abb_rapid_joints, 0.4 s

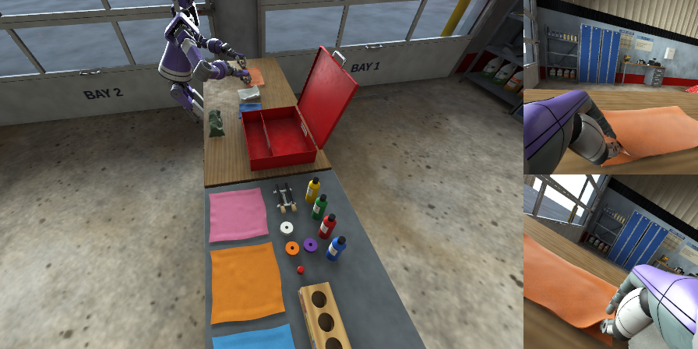R joints 58 67 -78 129 -10 -57 94, 443 -194 888, 34 10 -94, 94 -1 34, 3, tips 15 34 124, 16 60 125, 6 43 74, -10 40 66. L joints 23 46 -32 116 35 -25 53, 443 84 890, 15 -70 -70, -98 1 -22, 0, tips 15 -38 124, 16 -57 125, 6 -44 68, -10 -41 62. Torso joints 474. Base. Camera 262 -1851 1734, 10 64 -76, 98 -18 -2
T_ROB_R: MoveAbsJ [58.3,66.5,-78.5,128.8,-9.7,-57.2,93.7], vmax, fine, tool0;
T_ROB_R: g_MoveTo 2.8;
T_ROB_R: Set_thumb [15.0,33.6,124.4];
T_ROB_R: Set_index [15.6,59.7,125.3];
T_ROB_R: Set_middle [6.4,43.2,74.0];
T_ROB_R: Set_ring [-10.2,40.0,66.1];
T_ROB_L: MoveAbsJ [23.1,46.1,-32.3,116.4,35.2,-25.0,53.4], vmax, fine, tool0;
T_ROB_L: g_MoveTo 0.0;
T_ROB_L: Set_thumb [14.7,-37.7,123.7];
T_ROB_L: Set_index [16.2,-56.8,124.9];
T_ROB_L: Set_middle [6.3,-43.6,67.6];
T_ROB_L: Set_ring [-10.2,-41.4,61.8];
Set_torso [474.1];
Set_base [0.0,0.0,0.0];

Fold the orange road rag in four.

T_ROB_R: g_MoveTo 7.8;
T_ROB_R: Set_thumb [14.9,29.5,124.4];
T_ROB_R: Set_index [15.1,63.9,125.3];
T_ROB_R: Set_middle [6.4,43.2,73.6];
T_ROB_R: Set_ring [-10.3,40.1,65.7];
T_ROB_L: g_MoveTo 7.2;
T_ROB_L: Set_thumb [14.8,-30.7,124.5];
T_ROB_L: Set_index [14.7,-63.1,125.4];
T_ROB_L: Set_middle [6.3,-43.3,74.6];
T_ROB_L: Set_ring [-10.2,-40.7,65.5];
Set_base [0.0,0.1,0.0];
